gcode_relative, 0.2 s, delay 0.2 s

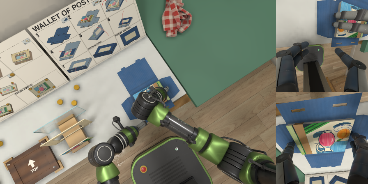R 491 -91 19, 18 2 -98, 0 100 2, 126, tips 0 -83 141, 12 82 142, -12 82 142. L 411 41 47, 14 -34 -93, -4 -94 33, 69, tips 0 44 146, 12 -43 147, -12 -43 147. Base. Camera 386 35 944, 17 -9 -98, -50 -87 0

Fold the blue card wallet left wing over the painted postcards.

T1 G91 G1 X9.6 Y-37.0 Z1.0 A0.1 B-0.4 C5.1 S126.1
T1 M100 (thumb) 0.0 1.3 0.3
T2 G91 G1 X6.0 Y-3.1 Z1.0 A-0.4 B0.5 C0.0 S69.8
